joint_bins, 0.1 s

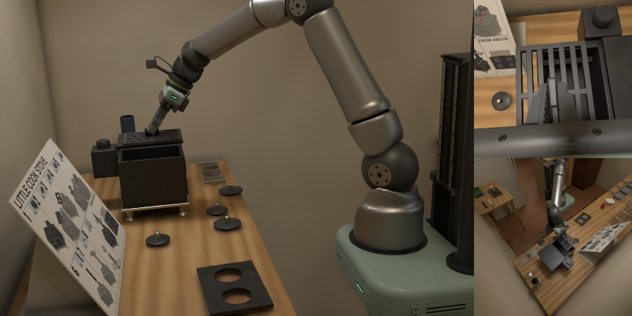R joints 43 23 -4 92 39 46 109, 532 -376 244, 58 2 -82, 2 -100 0, 12. Torso joints 462. Base. Camera 484 1094 606, -11 -95 -30, -99 13 -5

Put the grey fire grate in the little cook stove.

128 129 128 128 128 127 127 0 128 128 128 128
